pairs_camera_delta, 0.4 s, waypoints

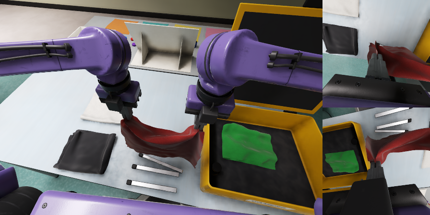R 105 44 398, 0 58 81, -98 -15 11, 2. L -103 19 435, 1 58 81, 98 15 -12, 2. Base. Head 6 54. Camera 643, 0 -58 -81

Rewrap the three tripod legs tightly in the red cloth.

R: position x=-14 y=-5 z=-2 rotation rx=+0.0 ry=-0.1 rz=+0.0 grip=-2 | L: position x=-26 y=+0 z=+5 rotation rx=+0.0 ry=-0.1 rz=+0.1 grip=-2 | base forward=+0 left=+0 turn_left=+0.0
